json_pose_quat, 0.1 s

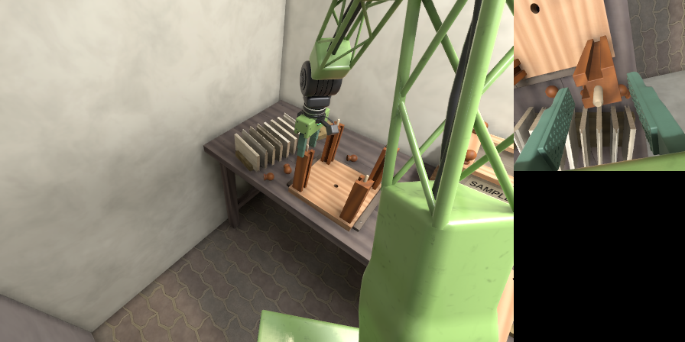R 636 148 216, 0 0 -100, -84 54 0, 57. Base. Camera 19 208 724, 69 12 -71, 17 -99 0
{"arm": {"position": [0.636, 0.148, 0.216], "rotation": [0.000, -0.480, 0.877, -0.002], "gripper": 0.057}, "base": [0.000, 0.000, 0.000]}

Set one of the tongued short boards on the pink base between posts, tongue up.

{"arm": {"position": [0.655, 0.160, 0.238], "rotation": [-0.004, -0.470, 0.883, 0.000], "gripper": 0.051}}
